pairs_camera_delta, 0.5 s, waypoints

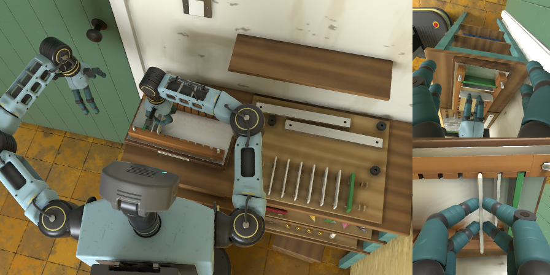R -147 -68 1499, 3 42 91, -95 -26 15, 0, tips 19 -9 130, 19 8 131, -19 8 131, -19 -8 131. L -357 -143 1433, 27 43 86, 7 -90 43, 112, tips 19 66 131, 19 -66 131, -19 -66 131, -19 66 131. Base. Camera 1409, -3 -43 -90

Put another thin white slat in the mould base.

R: position x=+0 y=+10 z=+21 thumb thumb_x=+0 thumb_y=+5 thumb_z=-2 index index_x=+0 index_y=-9 index_z=-4 middle middle_x=+0 middle_y=-9 middle_z=-4 ring ring_x=+0 ring_y=+9 ring_z=-4 | L: position x=+0 y=+0 z=+0 rotation rx=+0.0 ry=-0.1 rz=+0.0
